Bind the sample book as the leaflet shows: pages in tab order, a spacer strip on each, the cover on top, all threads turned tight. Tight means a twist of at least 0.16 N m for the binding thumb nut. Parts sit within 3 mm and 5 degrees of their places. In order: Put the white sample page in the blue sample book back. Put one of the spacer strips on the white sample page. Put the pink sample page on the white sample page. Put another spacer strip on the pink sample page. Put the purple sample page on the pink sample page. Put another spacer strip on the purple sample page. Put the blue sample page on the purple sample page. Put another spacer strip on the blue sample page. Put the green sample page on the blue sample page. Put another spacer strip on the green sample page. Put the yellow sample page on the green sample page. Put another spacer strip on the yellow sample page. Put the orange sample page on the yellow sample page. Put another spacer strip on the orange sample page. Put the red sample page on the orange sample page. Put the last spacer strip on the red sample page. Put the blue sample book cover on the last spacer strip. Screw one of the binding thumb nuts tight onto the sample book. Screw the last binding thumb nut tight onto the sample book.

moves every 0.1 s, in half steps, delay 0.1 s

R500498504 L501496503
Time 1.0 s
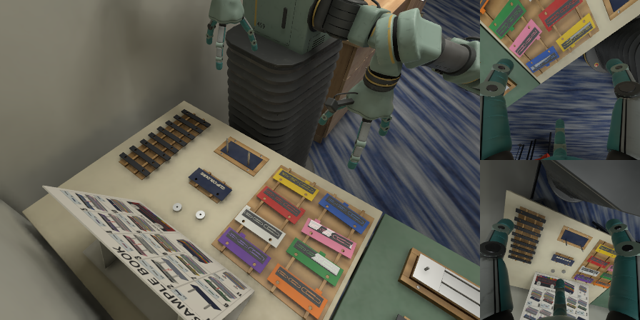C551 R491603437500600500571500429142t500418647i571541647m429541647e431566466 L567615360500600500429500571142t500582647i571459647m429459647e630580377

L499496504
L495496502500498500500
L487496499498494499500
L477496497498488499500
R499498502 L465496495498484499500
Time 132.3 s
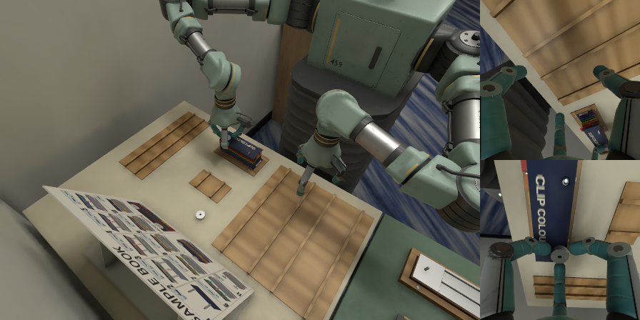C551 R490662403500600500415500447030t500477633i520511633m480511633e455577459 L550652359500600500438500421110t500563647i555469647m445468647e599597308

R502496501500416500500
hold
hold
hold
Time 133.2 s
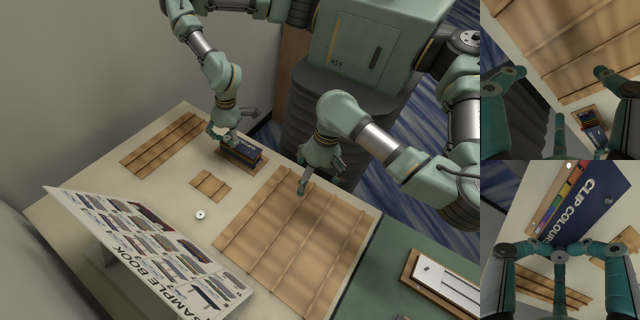C551 R490663403500600500446500416023t500480633i517510633m483510633e456573456 L550652359500600500438500421110t500563647i555469647m445468647e599597308

R502498501500624500500t500500499i498498498m502498498
R502498501500636500500t500503497i494498496m505496496
R504498501500638500500t500507496i491496493m508494493
R504498501500640500500m509494494
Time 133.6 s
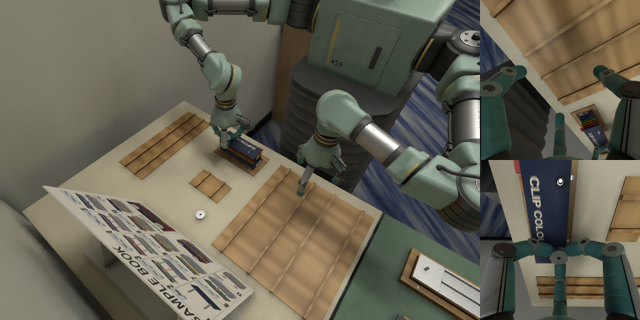C551 R490663403500600501404500471021t500481632i515507632m484510632e455578458 L550652359500600500438500421110t500563647i555469647m445468647e599597309

R504496501500640500500
R502496501500640500500
R502496501500638500500
R502498501500638500500
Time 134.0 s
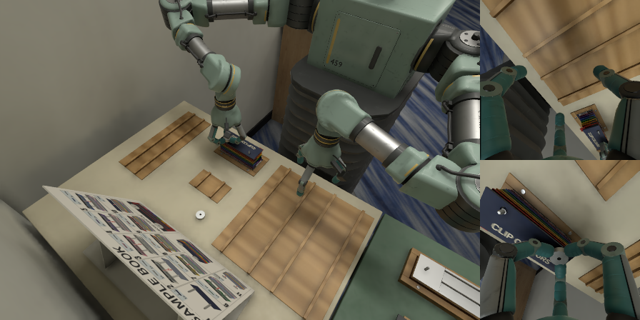C551 R490663403501600501415500552019t500482631i515507632m485510632e455585460 L550652359500600500438500421110t500563647i555469647m445468647e599597308

R504496501500640500500
R504496501500640500500e502526507
R504496500500640500500
R503498499500638500500
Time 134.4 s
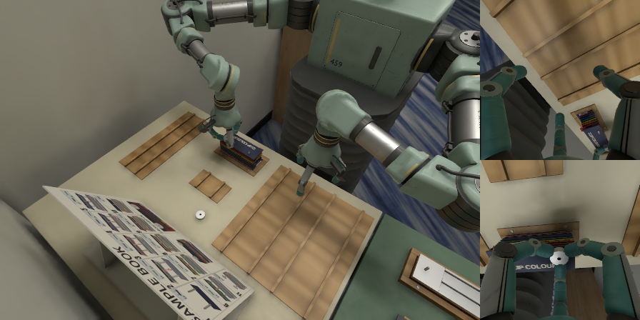C551 R490663403501600500481500598019t500482631i515507631m485510632e455590463 L550652359500600500438500421110t500563647i555469647m446468647e599597308

R504498500500638500500
R504498501500640500500i491498495
R504496501500640500500
R503496499502640501500
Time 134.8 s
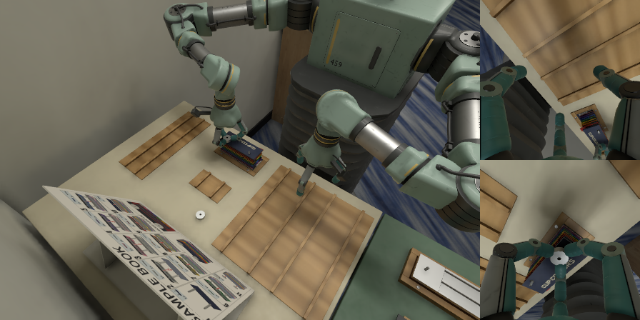C551 R490663403501600499560500580019t500482631i515507632m485510632e456596464 L550652359500600500438500421110t500563647i555469647m445468647e599597308

R503496499502638501500
R503496499500638500500
R502496501500640500500
R502496501500640500500
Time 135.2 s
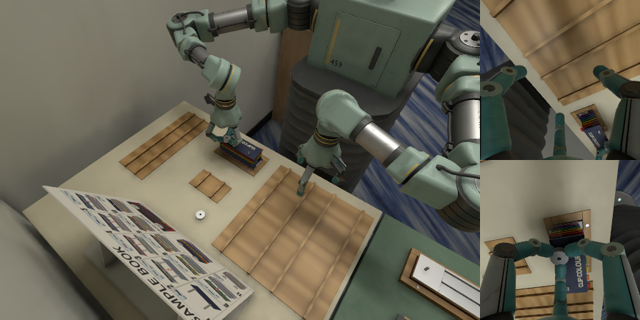C551 R490663403500600499600500509019t500482631i515507632m485510632e457602465 L550652359500600500438500421110t500563647i555469647m446468647e599597308

R502496501500640500500
R503498499500638500500
R504496500500638500500
R504496501500632500500t500504498i493499497m507496496
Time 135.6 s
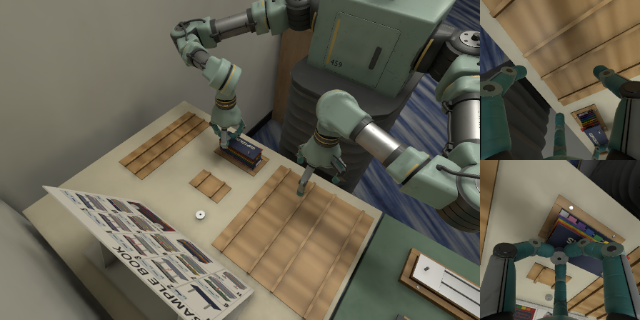C551 R490663403500600499573500432019t500482631i515507632m485510632e458609466 L550652359500600500438500421110t500563647i555469647m446468647e599597308

R502496501500594500500t500501499i498500499m503499499
R502494501500540500500t500499500i501500500m499500500
R502494501500468500500t500498500i502501500m498501500
R502494501500412500500t500497500i502502500m497501500
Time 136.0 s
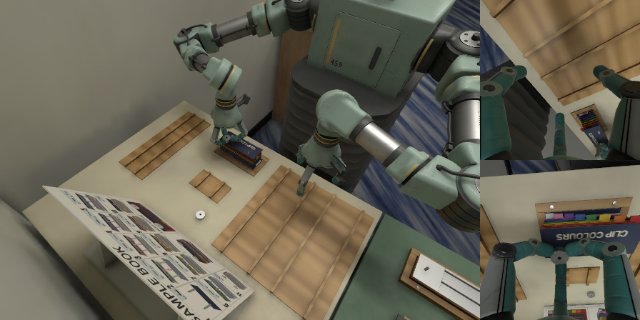C551 R490663403500600499533500406022t500481632i517507632m484511633e460614465 L550652359500600500438500421110t500563647i555469647m446468647e599597308

R502496501500376500500t500497499i502502499m497501499
R502496501500364500500
R502498501500360500500t500499500i502501500
R502498501499360502500t500499501i502502500m499500500
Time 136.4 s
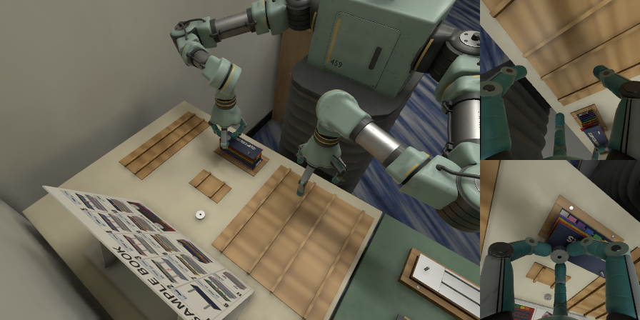C551 R490662403500600499586500450028t500478631i519509632m481512632e458608466 L550652359500600500438500421110t500563647i555469647m445468647e599597308

R502498501499360502500i501502501
R504496501499362502500m499500501
R502496501500362500500
R502496501500362500500e493456491
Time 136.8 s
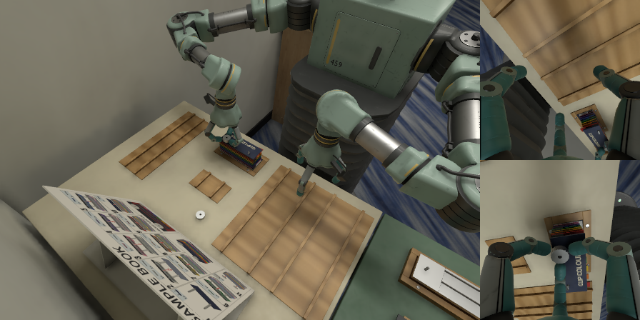C551 R490662403500600499595500531030t500477632i520511632m480512632e457602465 L550652359500600500438500421110t500563647i555469647m446468647e599597308

R502498501500362500500
R502496501499362502500
R504498501499360502500
R503496499499360502500
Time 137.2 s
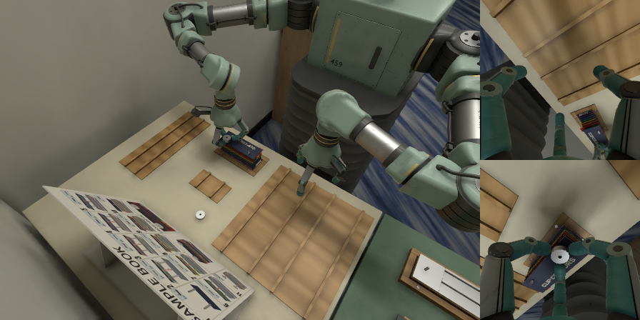C551 R490662403501600499542500591031t500477632i520511633m480512633e456595464 L550652359500600500438500421110t500563647i555469647m445468647e599597309

R502498501500360500500
R502496501500362500500
R502498501500362500500
R503496499499362502500
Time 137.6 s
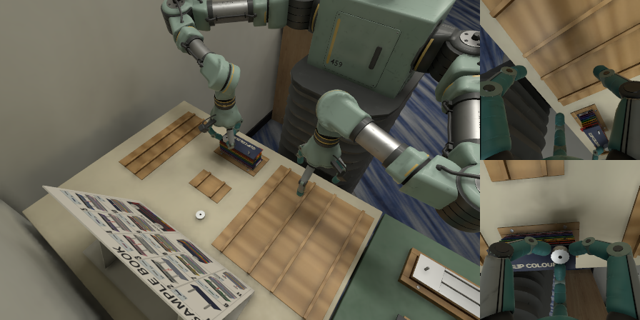C551 R490662403501600500460501592031t500477632i520511633m480512633e455589463 L550652359500600500438500421110t500563647i555469647m446468647e599597309

R504498500499360502500
R504496501499360502500
R504496501502360501500
R502496501502362501500
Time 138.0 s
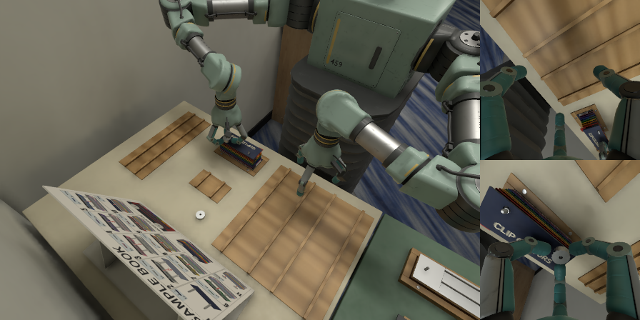C551 R490662403500600500405500532031t500477632i520511633m480512633e455584460 L550652359500600500438500421110t500563647i555469647m446468647e599597309

R502498501500362500500
R502498501500362500500e501460486
R502498501500360500500
R502496501499360502500
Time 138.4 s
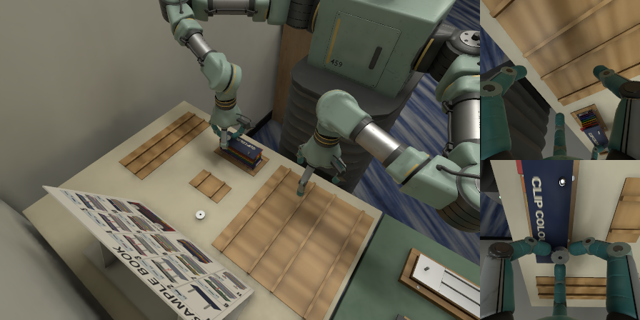C551 R490662403500600500413500451031t500477632i520511633m480512633e455578458 L550652359500600500438500421110t500563647i555469647m445468647e599597309

R502498501499362502500
R502496501500370500500
R502496501500408500500
R502498501500452500500
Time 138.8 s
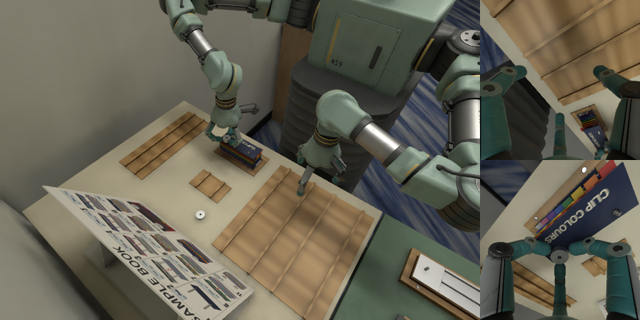C551 R490662403500600500475500403031t500477632i520511633m480512633e456572456 L550652359500600500438500421110t500563647i555469647m445468647e599597309

R504498501
hold
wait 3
R503498499
hold
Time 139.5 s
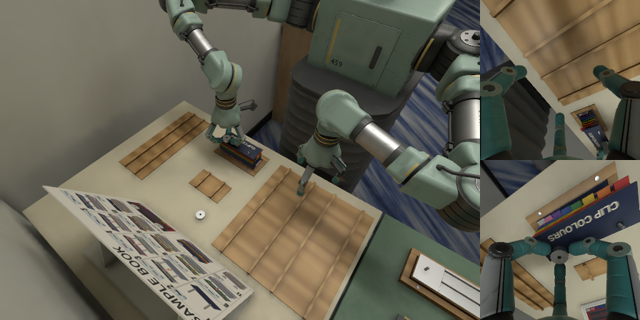C551 R490662403500600500487500401031t500477632i520511633m480512633e456570455 L550652359500600500438500421110t500563647i555469647m445468647e599597309

hold
R502498501t500505501i496498500m504497500
R501500503502506501500
R501500503502546501500t500505500i496498500m505497500
R502498501500590500500t500499500i496497500m502499500
R502498501500624500500t500500499i498499499m502499499
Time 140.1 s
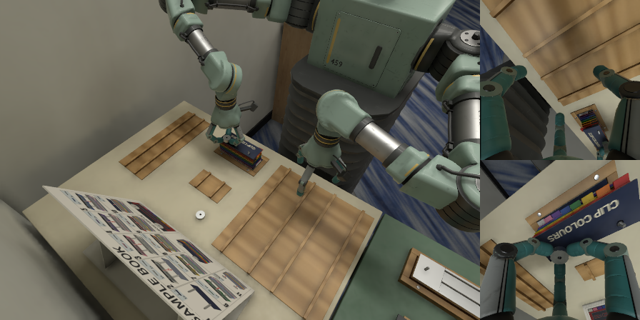C551 R490663403500600500481500402023t500480633i517510633m483510633e456571455 L550652359500600500438500421110t500563647i555469647m445468647e599597309

R502498501500636500500t500503498i495498497m505496496
R502498501500640500500t500507496i491496494m509494493
R502498501500640500500t500507496i491496493m510494493
R502496501498640499500i491496494
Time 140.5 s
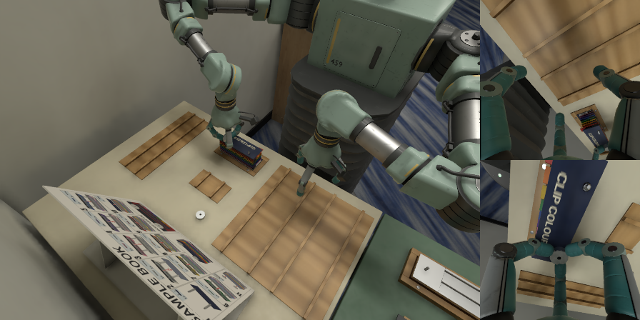C551 R490663403500600501418500443020t500481632i515508632m484510632e455577457 L550652359500600500438500421110t500563647i555469647m445468647e599597309

R502496501498638499500
R502496501498638499500
R502496501500638500500e499526508
R502496501500640500500
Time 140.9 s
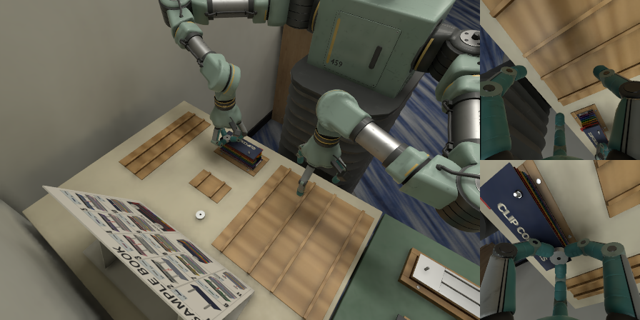C551 R490663403501600500403501523019t500482632i515507631m485510632e455583460 L550652359500600500438500421110t500563647i555469647m445468647e599597309

R504496501500640500500
R504494501500640500500
R504496501500640500500
R503498499500638500500
